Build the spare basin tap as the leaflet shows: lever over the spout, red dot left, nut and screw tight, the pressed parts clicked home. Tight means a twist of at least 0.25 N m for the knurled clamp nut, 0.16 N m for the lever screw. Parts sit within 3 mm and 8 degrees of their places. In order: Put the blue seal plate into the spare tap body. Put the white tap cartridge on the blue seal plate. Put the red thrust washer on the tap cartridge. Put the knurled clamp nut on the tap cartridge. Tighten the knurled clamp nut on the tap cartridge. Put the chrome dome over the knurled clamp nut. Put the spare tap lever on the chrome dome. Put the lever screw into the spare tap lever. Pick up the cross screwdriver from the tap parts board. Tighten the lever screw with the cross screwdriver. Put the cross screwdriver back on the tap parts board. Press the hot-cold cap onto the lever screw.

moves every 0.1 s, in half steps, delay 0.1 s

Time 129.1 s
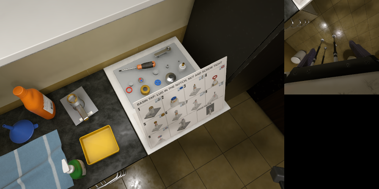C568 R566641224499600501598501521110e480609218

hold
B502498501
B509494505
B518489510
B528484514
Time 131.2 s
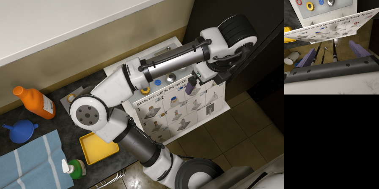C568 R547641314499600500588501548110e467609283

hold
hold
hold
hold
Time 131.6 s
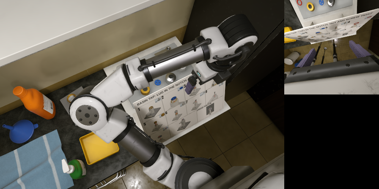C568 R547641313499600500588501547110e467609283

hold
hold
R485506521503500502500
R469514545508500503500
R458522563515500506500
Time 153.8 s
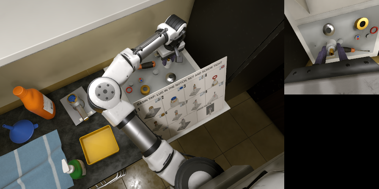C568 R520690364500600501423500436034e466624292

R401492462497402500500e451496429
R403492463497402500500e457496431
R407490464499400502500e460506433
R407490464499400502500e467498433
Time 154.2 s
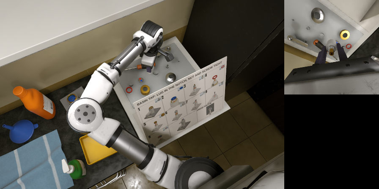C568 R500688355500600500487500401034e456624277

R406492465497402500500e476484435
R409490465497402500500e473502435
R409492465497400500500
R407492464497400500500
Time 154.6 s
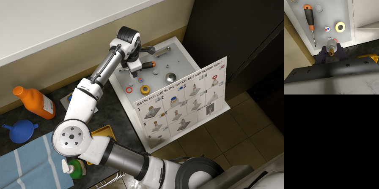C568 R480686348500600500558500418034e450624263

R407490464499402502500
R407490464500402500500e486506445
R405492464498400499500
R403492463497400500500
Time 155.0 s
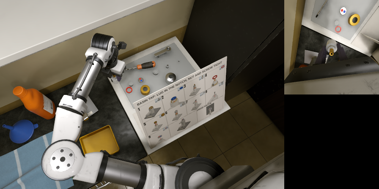C568 R459684339501600500598499479034e448624250

R401492462497402500500e501482456
R398492459499402502500e501486458
R392492457499402502500e493514462
R389494458498402499500e494516468
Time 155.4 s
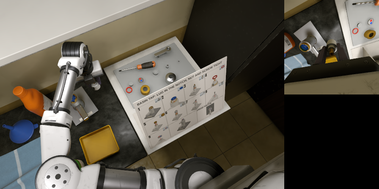C568 R437682330500600500586500551034e447623241

R389498458498408499500e498506476
R400502461497420500500e501498486
R429512472499442502500
R459520485499464502500
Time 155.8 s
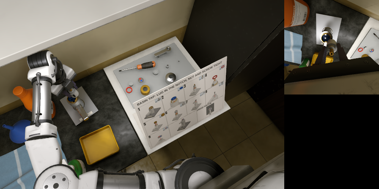C568 R416683322501600500543500590034e447625238

R482516494500482500500
hold
hold
hold
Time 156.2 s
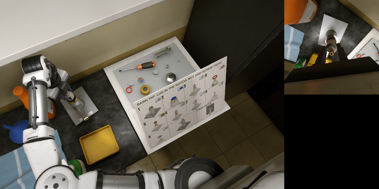C568 R414685321500600500536500593034e446626237

hold
R500502500
R500504500
R500508500
R500510500
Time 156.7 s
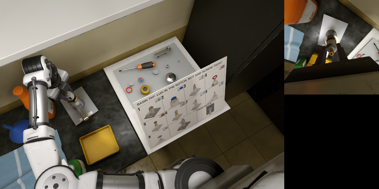C568 R414686321500600500536500593034e446626237

R500512500499502502500
R500512500
R502510501
R500510500
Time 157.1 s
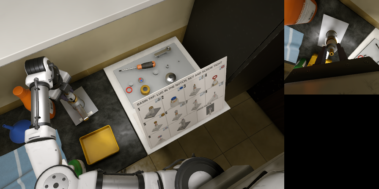C568 R414688321500600499537501593034e446627237

R500510500
R500512500
R500514500
R500512500
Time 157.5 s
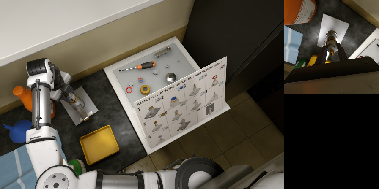C568 R414690321500600499537501593034e445629237

R500512500
R500514500
R500518500
R500516500e501502496
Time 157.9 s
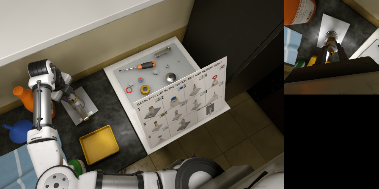C568 R414692321500600499537501593034e445630237

R500516500e501502496
R500518500e500504497
R500520500
hold
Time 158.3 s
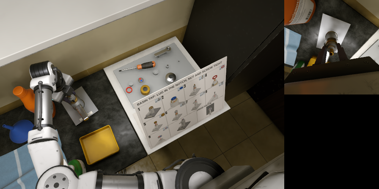C568 R414694321500600500537501593034e445630237

R500512500
R500512500501500498500
hold
R500510500
R500504500
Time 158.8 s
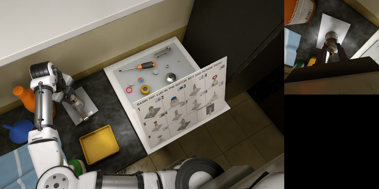C568 R414694321500600500537500593034e445630237

R500498500
R500496500
hold
R500496500
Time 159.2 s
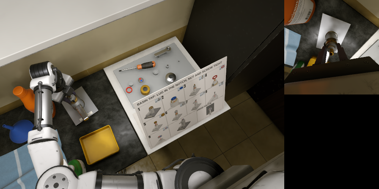C568 R414694321500600500537500593034e445630237

hold
R500496500500500500513
hold
hold
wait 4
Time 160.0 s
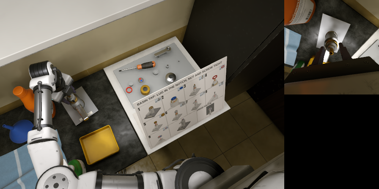C568 R414693321500600500537500593047e445630237

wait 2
R500476500
R504448501500502500504
R524430508500514500500e510464503
R548430516500530500500e513460502
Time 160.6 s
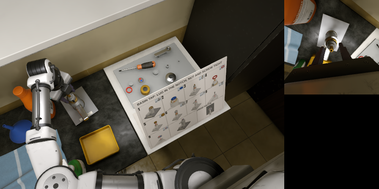C568 R415686322500600500538500592047e446625237

R581458528500546500500e510474507
R605494536500558500500e502494514
R613522539500566500500e497508520
R610538539502568501500e494518528
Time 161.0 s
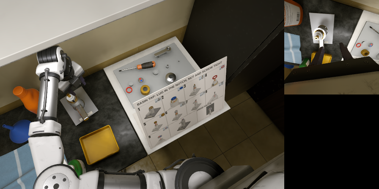C568 R434680328500600500569500572051e447623240

R609550538502570501500e494526535
R607556537501572498500e493534542
R603560536501570498500e496534549
R601562535501566498500e500532554
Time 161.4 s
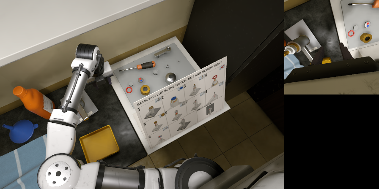C568 R457691336500600500596500527051e446629249

R595564533500560500500
R581566528500552500500
R550562517500534500500
R521550508503518500500
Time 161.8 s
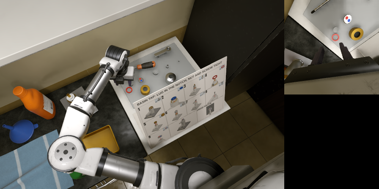C568 R476705343500600499599500485051e446637260

R506528502
hold
R500500500
hold
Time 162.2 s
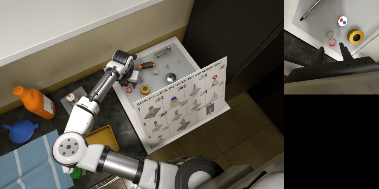C568 R477710344500600501598500480051e446639260

R500504500
R500520497498500499500e500504503
R500540493
R501546496
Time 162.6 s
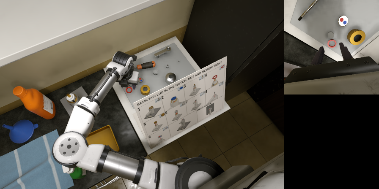C568 R477715343500600500598500480051e446641260

R501542498
R500524500
hold
hold
